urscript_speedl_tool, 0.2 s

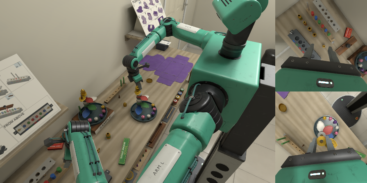R 6 740 861, 23 97 11, 44 -1 -90, 32. L -307 720 354, -42 90 -8, -19 -1 98, 51. Base. Camera 975, 0 67 74, 100 0 0

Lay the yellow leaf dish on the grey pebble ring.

speedl(in_tool([0.019, 0.002, 0.058, 0.00, 0.00, 0.02]), a=5) # right
rq_move(252) # right
speedl(in_tool([-0.001, 0.001, -0.002, 0.00, 0.00, 0.00]), a=5) # left
rq_move(137) # left
set_base([0.000, 0.000, 0.00])
